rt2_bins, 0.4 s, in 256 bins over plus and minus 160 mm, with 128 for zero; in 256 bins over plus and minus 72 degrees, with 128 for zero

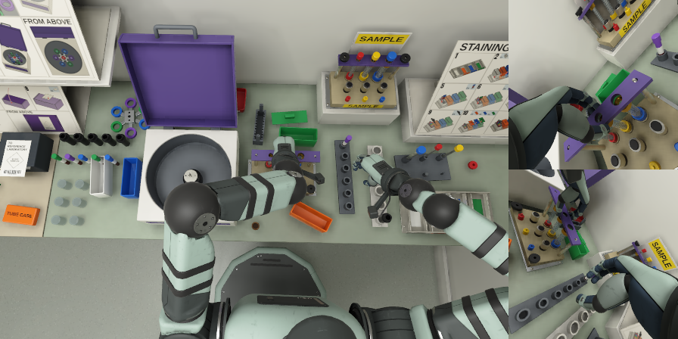R 443 -200 177, 1 1 -100, 90 44 1, 32, tips 13 17 104, 20 61 105, 5 61 105, -8 34 55. L 502 2 138, 2 -1 -100, -100 -3 -2, 27, tips 13 -18 104, 20 -58 105, 6 -58 105, -8 -36 46. Base. Camera 228 81 1036, 25 1 -97, 4 -100 0

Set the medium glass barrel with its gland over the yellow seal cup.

0 128 128 128 128 128 128 155 128 128 128 128 128 128 128 128 128 128 128 128 129 128 124 127 128 128 216 128 128 128 128 128 128 128 128 128 128 128 128 128 128 128
